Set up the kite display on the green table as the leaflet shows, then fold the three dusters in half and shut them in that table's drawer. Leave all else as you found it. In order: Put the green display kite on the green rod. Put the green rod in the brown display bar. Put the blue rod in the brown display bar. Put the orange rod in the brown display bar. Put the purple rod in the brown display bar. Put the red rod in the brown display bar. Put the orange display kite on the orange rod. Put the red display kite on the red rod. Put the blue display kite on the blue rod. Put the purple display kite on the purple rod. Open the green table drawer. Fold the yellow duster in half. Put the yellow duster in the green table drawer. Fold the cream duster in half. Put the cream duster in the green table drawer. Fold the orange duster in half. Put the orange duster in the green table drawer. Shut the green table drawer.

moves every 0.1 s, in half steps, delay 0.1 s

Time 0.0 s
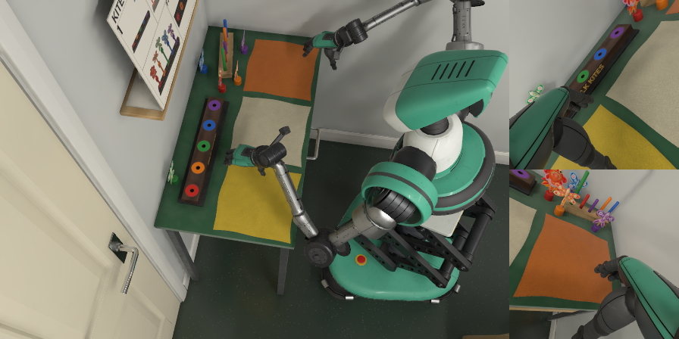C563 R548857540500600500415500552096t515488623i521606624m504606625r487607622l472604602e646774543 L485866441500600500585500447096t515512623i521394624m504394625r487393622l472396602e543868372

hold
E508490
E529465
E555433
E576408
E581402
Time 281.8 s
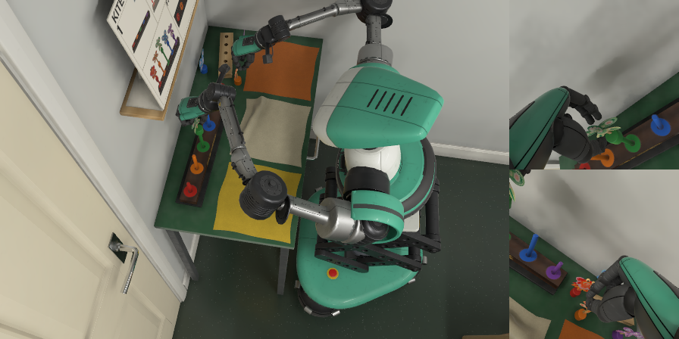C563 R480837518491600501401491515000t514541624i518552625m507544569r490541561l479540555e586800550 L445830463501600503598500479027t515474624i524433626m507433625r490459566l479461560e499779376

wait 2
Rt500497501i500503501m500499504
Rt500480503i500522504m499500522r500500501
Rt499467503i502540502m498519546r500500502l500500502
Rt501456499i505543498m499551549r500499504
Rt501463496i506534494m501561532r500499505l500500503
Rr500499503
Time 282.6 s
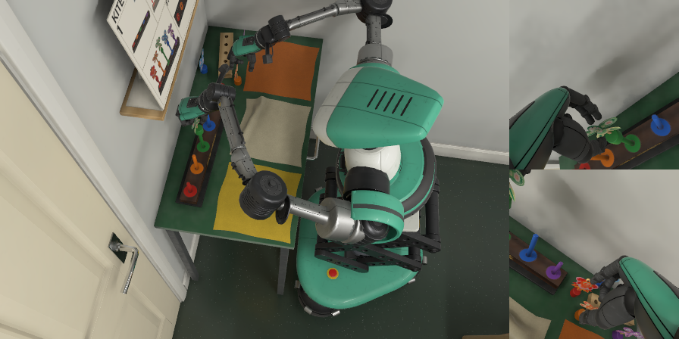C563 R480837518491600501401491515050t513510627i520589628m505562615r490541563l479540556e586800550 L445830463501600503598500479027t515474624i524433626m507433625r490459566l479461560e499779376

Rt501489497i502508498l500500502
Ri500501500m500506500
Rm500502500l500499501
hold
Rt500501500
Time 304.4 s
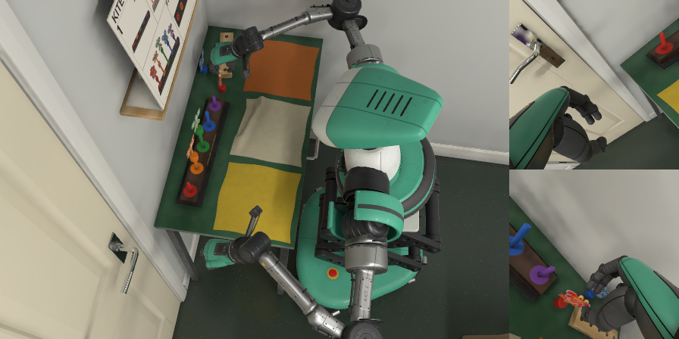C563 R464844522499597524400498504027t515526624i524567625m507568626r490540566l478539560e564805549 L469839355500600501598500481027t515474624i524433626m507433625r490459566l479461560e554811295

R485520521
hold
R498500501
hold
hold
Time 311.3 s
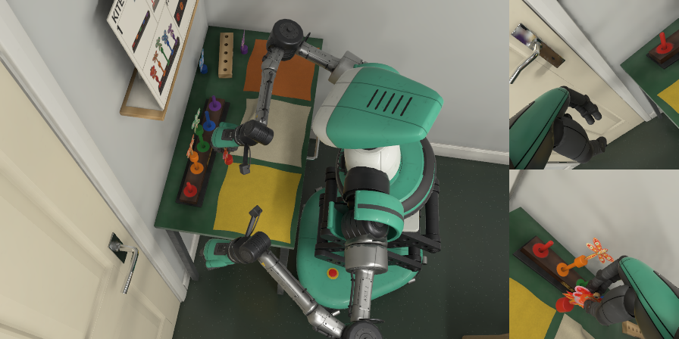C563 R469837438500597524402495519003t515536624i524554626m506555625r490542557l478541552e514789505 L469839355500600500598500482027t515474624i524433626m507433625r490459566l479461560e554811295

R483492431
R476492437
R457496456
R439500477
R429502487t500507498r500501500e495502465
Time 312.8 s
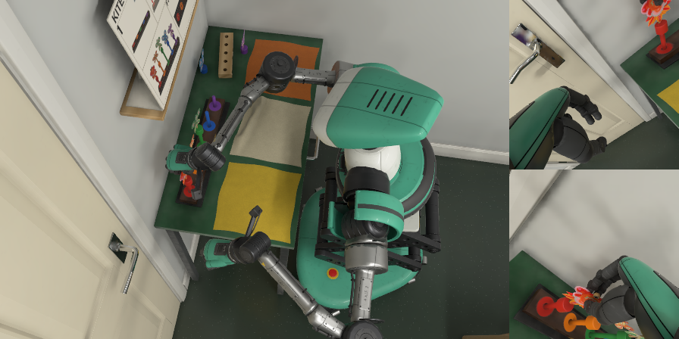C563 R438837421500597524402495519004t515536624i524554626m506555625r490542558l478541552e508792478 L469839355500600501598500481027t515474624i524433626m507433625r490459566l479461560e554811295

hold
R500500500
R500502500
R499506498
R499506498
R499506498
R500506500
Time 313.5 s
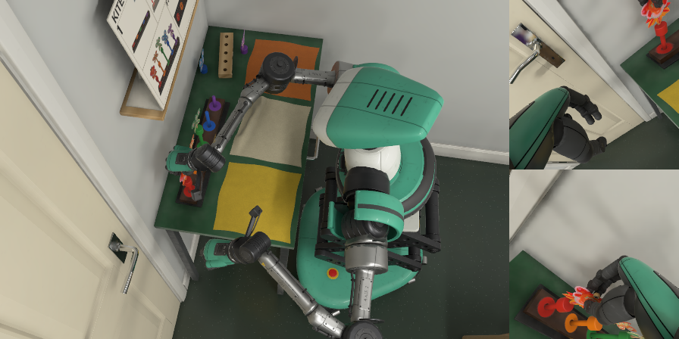C563 R437838421500597524402495519004t515536624i524554626m506555625r490542558l478541552e507793478 L469840355500600501598500482027t515474624i524433626m507433625r490459566l479461560e554811295

R500508500
R500506500
R502506499
R502506499
R501506502
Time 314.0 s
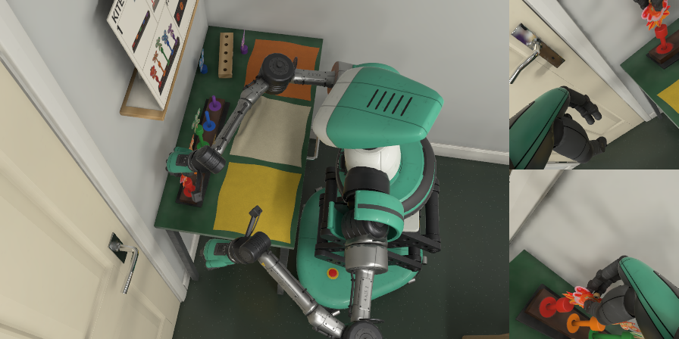C563 R437840421500597524402495519004t515536624i524554626m506555625r490542558l478541552e507794478 L469840355500600501598500482027t515474624i524433626m507433625r490459566l479461560e554811295

R501504502
hold
R500500500
R500500500
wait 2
R502500499
R502502499
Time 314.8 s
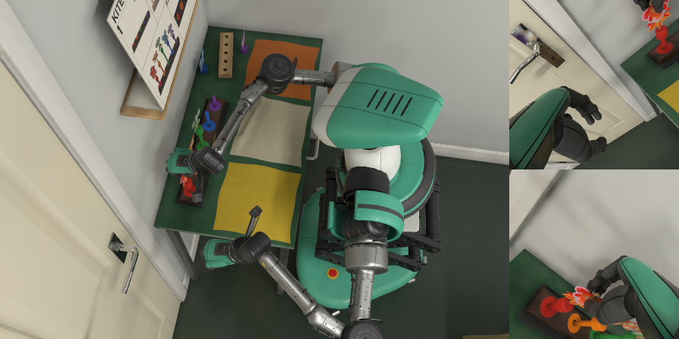C563 R437841421500597524402495519004t515536624i524554626m506555625r490542558l478541552e507794478 L469840355500600501598500481027t515474624i524433626m507433625r490459566l479461560e554811295

R502504499
R500506500503500501500
R500506500
R500506500
R502506499t501507498i499495498m500496498
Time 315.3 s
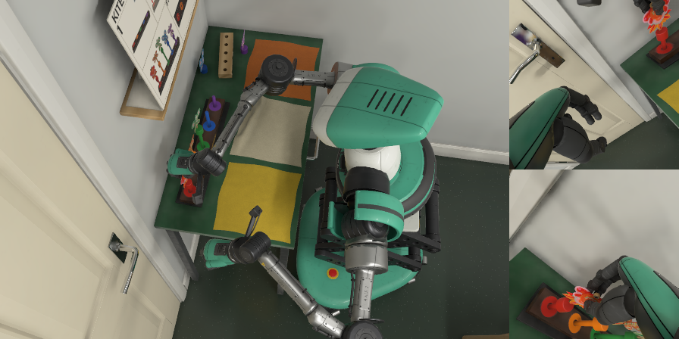C563 R437843421499597525402494519004t515536624i524554626m506555625r490542558l478541552e507795477 L469840355500600501598500482027t515474624i524433626m507433625r490459566l479461560e554811295

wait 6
Rt500504499i499498499m500498499
R500500500t500501500i500499500m500499500
Rt500499500i500501500m500501500
R500496500t500498500i500502500m500502500
R499482498t500498500i500503500m500503500
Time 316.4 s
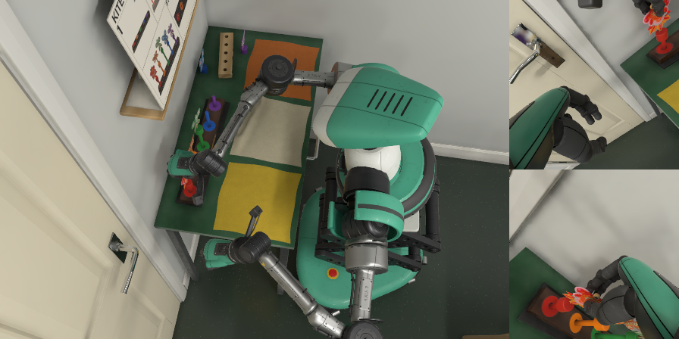C563 R438843421499597525402494519005t515535625i524554626m506555625r490542558l478541552e507795477 L469840355500600501598500481027t515474624i524433626m507433625r490459566l479461560e554811295

R500462496t500497500i500503500m500503500
R503442493t500493500i500510500m500509500r500499502l500500502
R512432493t500493500i500510500m500509500r500498504
R540444496r500497504l501498505
R568464503r500498504l501499504
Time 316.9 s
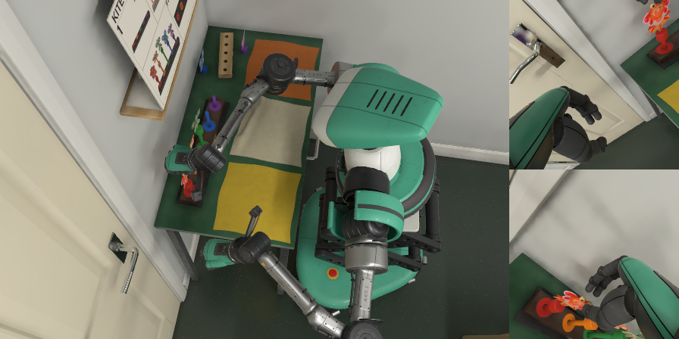C563 R438832420499597525402494519021t515528625i524564625m506564625r490541559l478541554e508791476 L469839355500600501598500482027t515474624i524433626m507433625r490459566l479461560e554811295

R581474506m500501500r500499503l500499504e509476541
R578478504i500501500l500500502
R549486503r500500502
Rl500500501
Rr500501501
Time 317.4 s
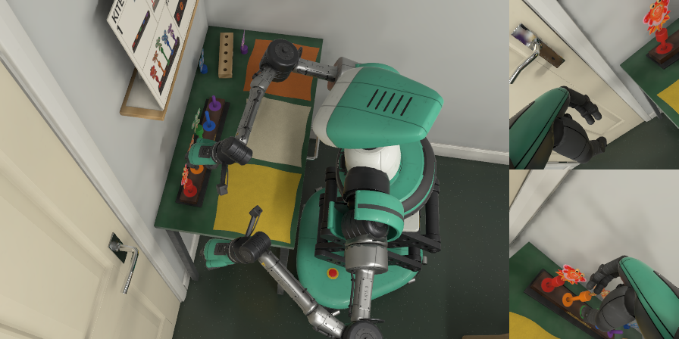C563 R456825420499597525402494519027t515526625i524567625m506567625r490539564l479539559e510786484 L469839355500600501598500481027t515474624i524433626m507433625r490459566l479461560e554811295

R500500500r500501501
R505500504t500504500i500497500m500497500
R521496522498500501500t501505499i500498500m500499500
R536494544497500502500t501509498i499496499m500497499r500501498l501500498e514482557
R538498566495500503500t500501500i500499500m500499500r499500500l501500500e525474579 Le498500501
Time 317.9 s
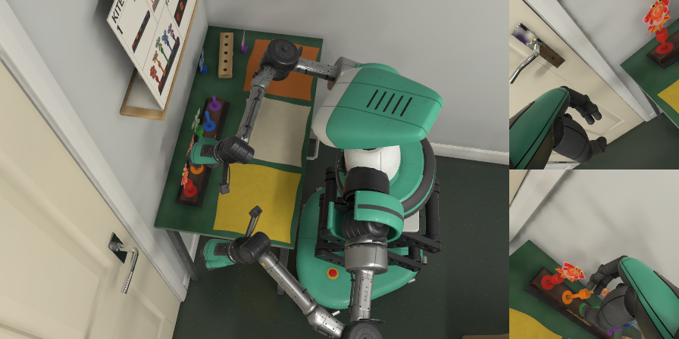C563 R457825422499597525402494519022t515529625i524566625m506565625r490540566l478539560e510786486 L469840355500600501598500482027t515474624i524433626m507433625r490459566l479461560e554811295

R534502578494500501500t500503499i500498499m500498499r500500499l500500499e528488588
R530506583496498500500t500497501i500500501m500499501r500500501l500500501e529506590
R525502583496498500500t500501500i500499500m500499500e536508588
R527504582496500500500t500498501r500500501e541510585
R527502582494500501500
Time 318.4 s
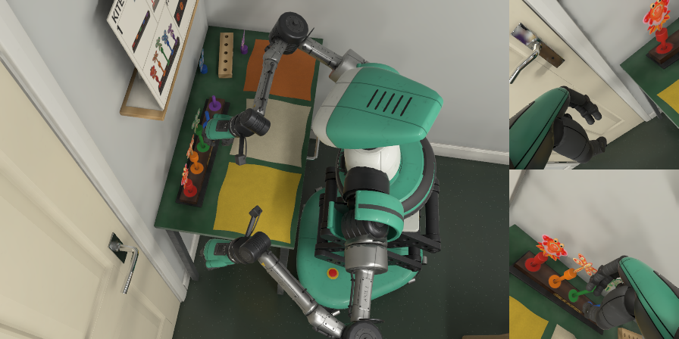C563 R465826439496598521402492518017t515532624i523564625m506564625r490540565l479539559e518784509 L469840355500600501598500481027t515474624i524433626m507433625r490459566l479461560e554812295

R529502581495500503500
R527506582497500502500t500499500i500501500
R517506581495498503500
R506510583495498503500
R500512584496498505500
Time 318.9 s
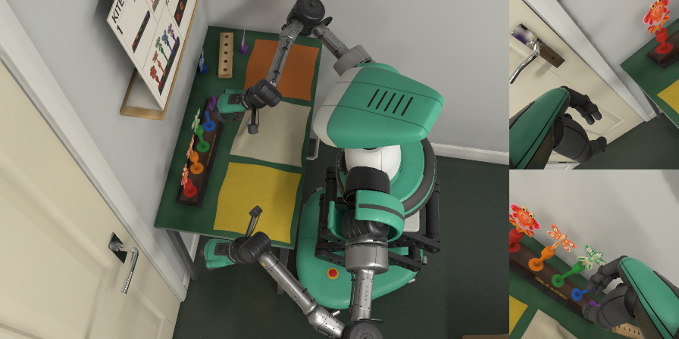C563 R472827463493599515402490518019t515530624i524564625m506563625r490540566l479539560e532789530 L469840355500600501598500481027t515474624i524433626m507433625r490459566l479461560e554811295

R494514586495498508500
R491514585495498508500
R490514583495498508500
R490514583496498509500
R491514585496496509500
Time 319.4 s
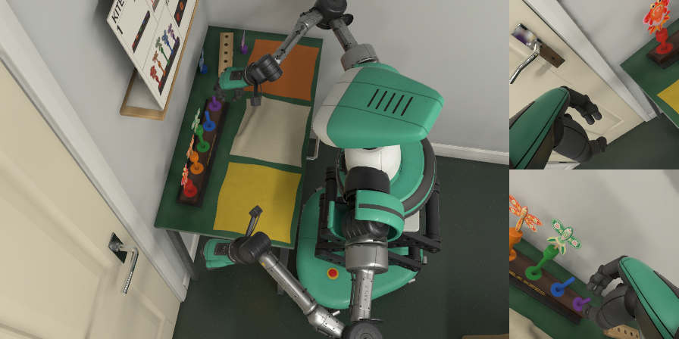C563 R471831485487599510402485516019t515530624i524564625m506563625r490540566l479539560e552799545 L469839355500600501598500481027t515474624i524433626m507433625r490459566l479461560e554811295

R493514584495496508500
R491514585495498508500
R490514583496498509500
R490514583496498509500
R490516583495498508500
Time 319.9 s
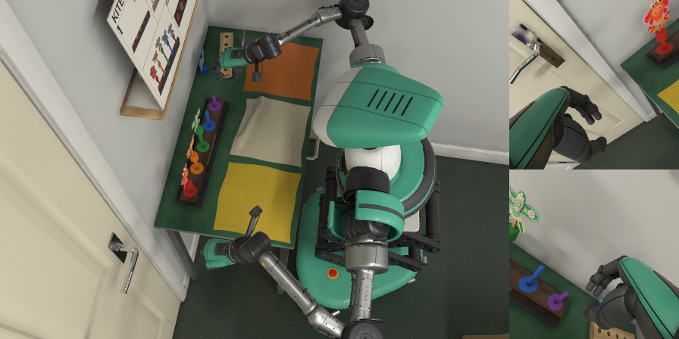C563 R468834505480598506403479515019t515530624i524564625m506563625r490540566l479539560e571806550 L469839355500600501598500481027t515474624i524433626m507433625r490459566l479461560e554811295

R485518582497498507500
R474522577
R465528569498500501500
R459530567
R459532567
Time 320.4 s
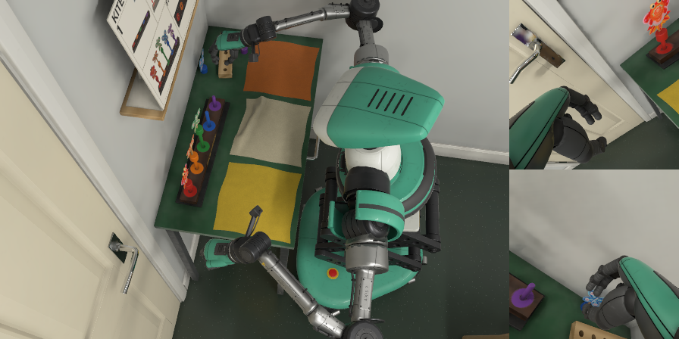C563 R462840528475597503404475513019t515530624i524564625m506563625r490540566l479539560e578808551 L469839355500600501598500482027t515474624i524433626m507433625r490459566l479461560e554811295

R459530567
R458530566501500502500
R453532557
R448532546e455496495
R451526528
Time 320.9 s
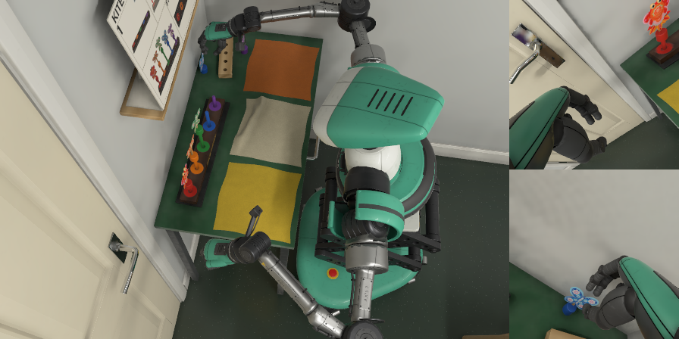C563 R452848544475597503404475513019t515530624i524564625m506563625r490540566l479539560e570809550 L469839355500600501598500481027t515474624i524433626m507433625r490459566l479461560e554811295

R461518512
R478512502
R491502501m500504501
Rm500506502
Rm500507502
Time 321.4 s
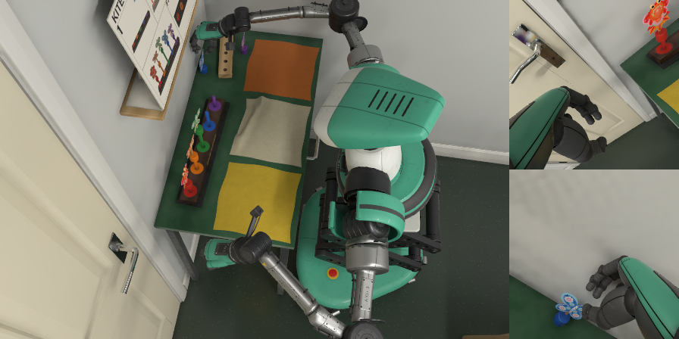C563 R443853550474596504405473514017t515530624i524564625m506559624r490540566l479539560e563808549 L469839355499600501598501481027t515474624i524433626m507433625r490459566l479461560e554811295

Rm500508502
R494502499500500500500
R494502499500500504500m500509501
R496502500501500509500m500510501
R497502499500500512500m500510502
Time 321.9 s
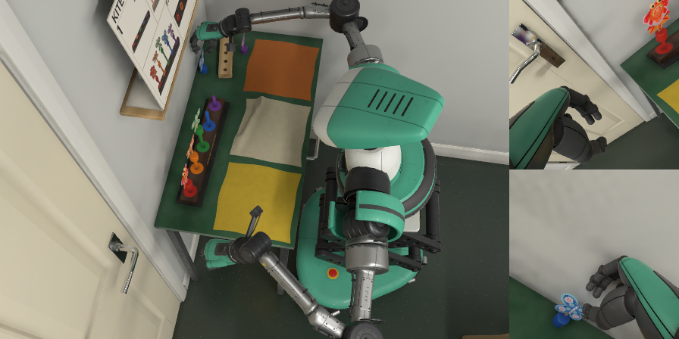C563 R443853550471596504405471513017t515530624i524564625m506560625r490540566l479539560e564809549 L469839355500600501598501481027t515474624i524433626m507433625r490459566l479461560e554811295

R497500499501500513500m500510502
R497498499501500513500
R499498498500500512500
R500498496500500507500
R500498496500500504500
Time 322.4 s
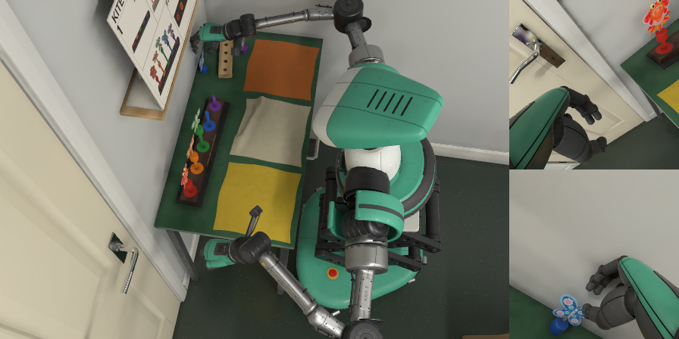C563 R443854550460591506410459513021t515530624i524564625m506567626r490540566l479539560e568810550 L469839355500600501598500482027t515474624i524433626m507433625r490459566l479461560e554811295

Rm500502500
Rm499500500
Rm500499500
Rm500498500
R500502500m500498500
R503504501m500497499
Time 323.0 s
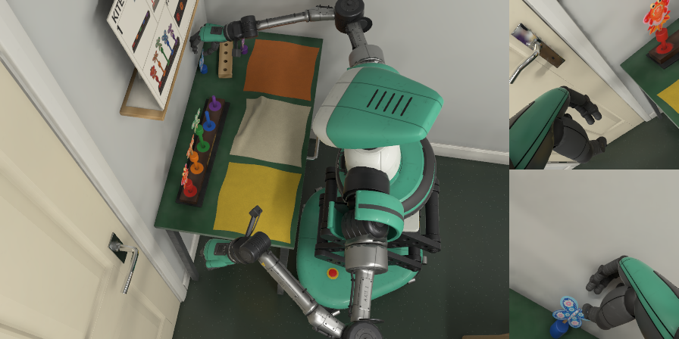C563 R443854549458590506410457513021t515530624i524564625m506568626r490540566l479539560e568810550 L469839355500600501598500482027t515474624i524433626m507433625r490459566l479461560e554811295

R503508501m500497499
R503510501
R502512499
R500512500
R500510500
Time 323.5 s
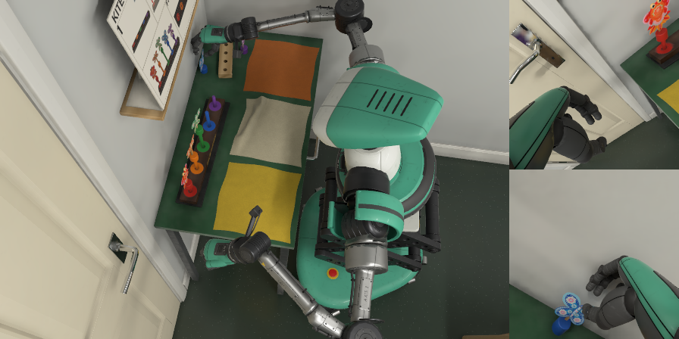C563 R443856549458591506410457513019t515530624i524564625m506564625r490540566l479539560e569811550 L469840355500600501598500481027t515474624i524433626m507433625r490459566l479461560e554811295

R500510500
R502512499
R500512500
R500510500
R500510500
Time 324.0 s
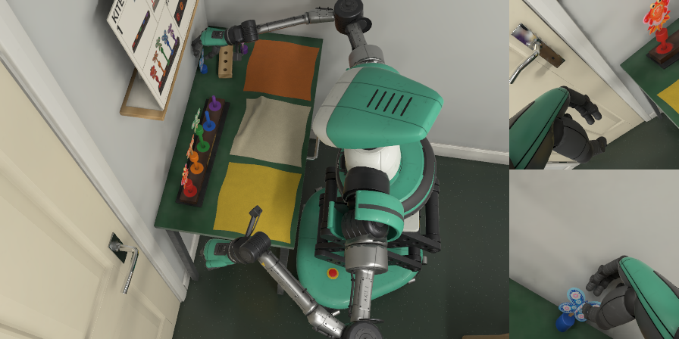C563 R443859549458591506410458513019t515530624i524564625m506564625r490540566l479539560e568811550 L469839355500600501598500481027t515474624i524433626m507433625r490459566l479461560e554811295

R502510499
R500510500
R500510500
R500510500
R500506500
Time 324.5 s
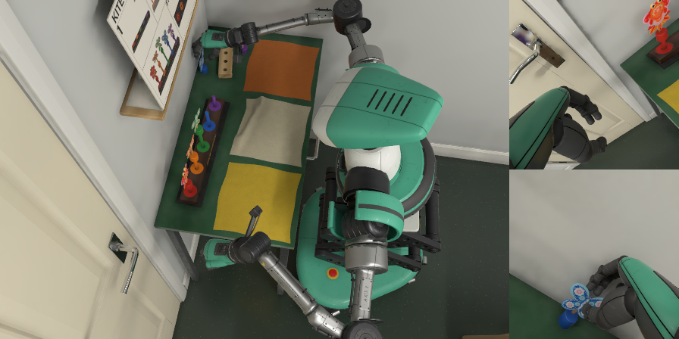C563 R443862549458591506410458513019t515530624i524564625m506564625r490540566l479539560e568812550 L469839355500600501598500481027t515474624i524433626m507433625r490459566l479461560e554811295

R500502500
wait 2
Rt500503500i500498500m500497500
Rt500505500i500496500m500495500
hold
Rt500505500i500496500m500495500
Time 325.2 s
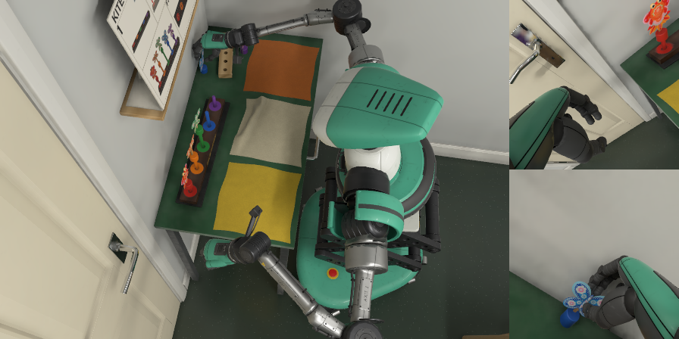C563 R443863549458591506410458513015t515532624i524562625m506562625r490540566l479539560e567812550 L469840355500600501598500481027t515474624i524433626m507433625r490459566l479461560e554811295

Rt500504500i500496500m500495500
Rt500504500i500496500m500495500
Rt500499500i500495500m501500500
Rt500504499i500499500m500499499
Rt501509497i499498499m500497498r500500497l500500498
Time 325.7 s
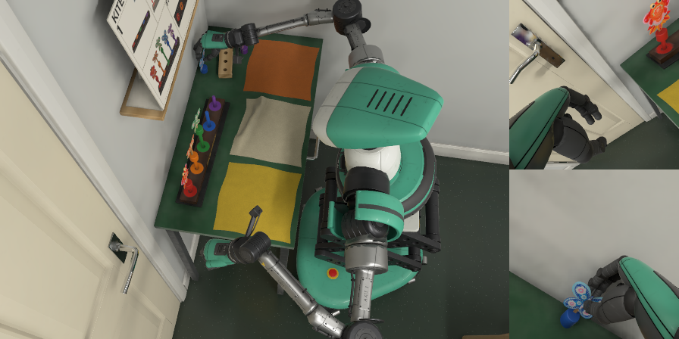C563 R443863549458591506410458513006t515536625i524557626m506557626r490540566l479539560e567812550 L469839355500600501598500481027t515474624i524433626m507433625r490459566l479461560e554811295

Ri499499499
Ri499497499m500495499r500500497l501500497
Rr500500497
Rt500506498m500496498r500500497l501501498
Rr500500497l500500498
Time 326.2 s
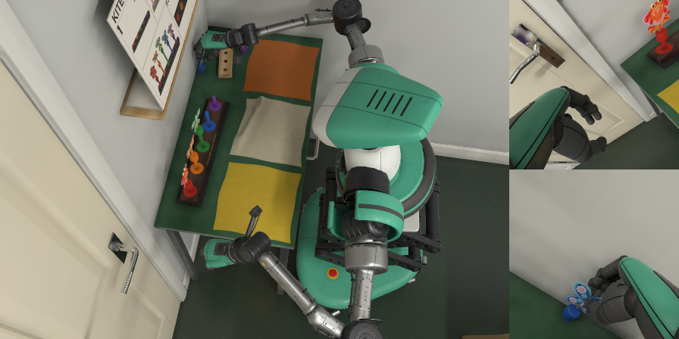C563 R443863549458591506410458513004t516538624i523558626m507556626r490540563l479539557e567812550 L469840355500600501598500481027t515474624i524433626m507433625r490459566l479461560e554811295

hold
Rt500507498m499497499r500501498l500500498
hold
hold
R506486499r499501499l500501499
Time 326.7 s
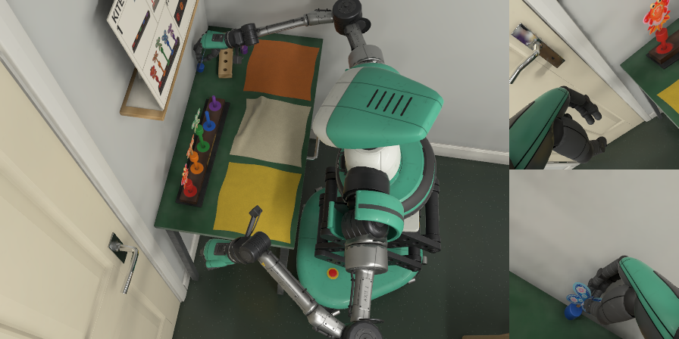C563 R443863549458591506410458513004t515538624i523557625m506556625r491541559l479540554e567812550 L469839355500600501598500481027t515474624i524433626m507433625r490459566l479461560e554811295

R512472497
R517456490499500498500
R521446480500500496500
R521444469499500491500
R520448460498502489500
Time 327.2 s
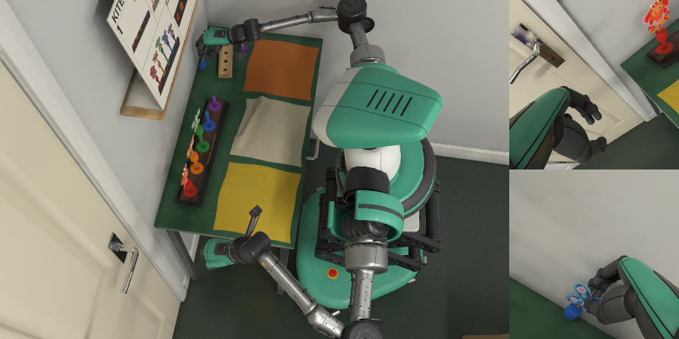C563 R446855547459591506410459513004t515538624i523557625m506556625r490542558l478541553e571811550 L469839355500600501598500481027t515474624i524433626m507433625r490459566l479461560e554811295

R518450453497502488500
R518452453497502488500
R516452453497502488500
R514456449499502487500
R509462443500502488500
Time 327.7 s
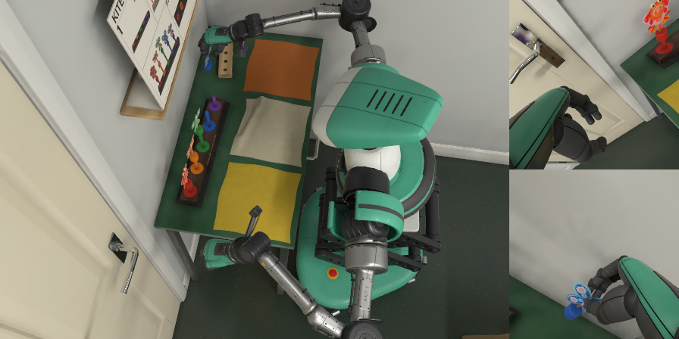C563 R451842536469595504406468515004t515538624i523557625m506556625r490542558l478541553e572808550 L469840355500600501598500481027t515474624i524433626m507433625r490459566l479461560e554811295

R506470438498502489500e472486496
R505472436496502490500e472480496
R505472436499502491500e471482494
R506474438499502491500
R505474436498502489500
